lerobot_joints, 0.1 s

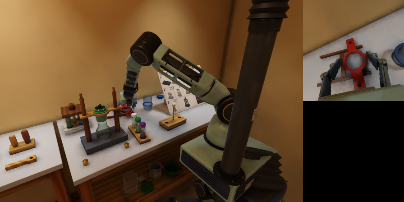R joints -46 54 -42 98 71 7 153, 702 103 774, 63 -15 -76, -23 -97 0, 96. Torso joints 246. Base. Camera -260 537 1278, 76 -51 -40, -56 -83 -1
{"j1.pos": -46.0, "j2.pos": 54.4, "j3.pos": -41.5, "j4.pos": 97.9, "j5.pos": 71.0, "j6.pos": 7.2, "j7.pos": 153.1, "grip.pos": 69, "t1.pos": 245.6, "forward.pos": 0.0, "left.pos": 0.0, "turn_left.pos": 0.0}

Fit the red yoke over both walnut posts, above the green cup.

{"j1.pos": -45.9, "j2.pos": 54.3, "j3.pos": -41.4, "j4.pos": 98.0, "j5.pos": 71.1, "j6.pos": 7.1, "j7.pos": 152.9, "grip.pos": 49, "t1.pos": 245.6, "forward.pos": 0.0, "left.pos": 0.1, "turn_left.pos": 0.0}
